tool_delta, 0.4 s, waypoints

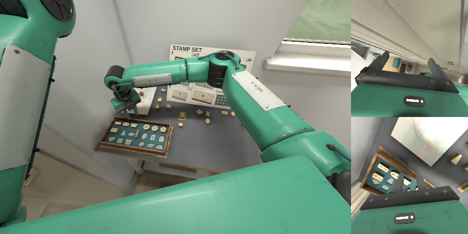R -213 482 388, 0 100 0, 78 0 63, 33. L -328 -220 40, -66 53 -54, 1 72 69, 110. Base. Head -12 52. Camera 547, 0 79 61, 100 0 0

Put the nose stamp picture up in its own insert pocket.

R501595503500500574500 L500500500 B500500500
